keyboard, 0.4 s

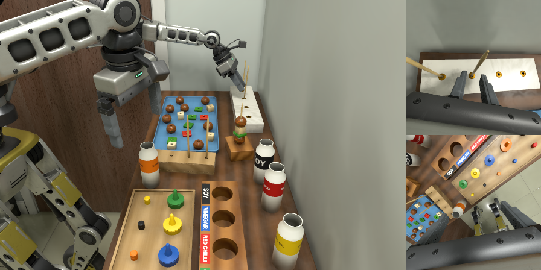R -124 291 505, 3 100 9, -47 9 -88, 110. L 149 465 1095, 56 82 -14, -24 0 -97, 28. Base. Camera 551, 0 53 85, 100 0 0

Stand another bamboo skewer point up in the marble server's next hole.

L> a60 r9 s48 e1
